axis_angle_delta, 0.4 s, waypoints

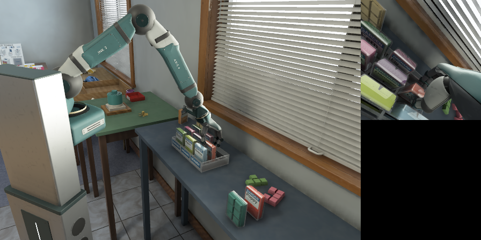R 399 -434 87, -17 3 -98, 71 -68 -15, 29, tips 16 25 123, 22 68 125, 5 70 125. Base. Camera -582 -727 643, 84 37 -39, 41 -91 2

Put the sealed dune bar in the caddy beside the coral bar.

position: 2.1 1.0 5.9; rotation: -0.10 0.39 0.91 14.7; gripper: 4.2; thumb: 0.0 -0.8 0.1; index: 0.0 0.8 0.1; middle: 0.0 0.7 0.1
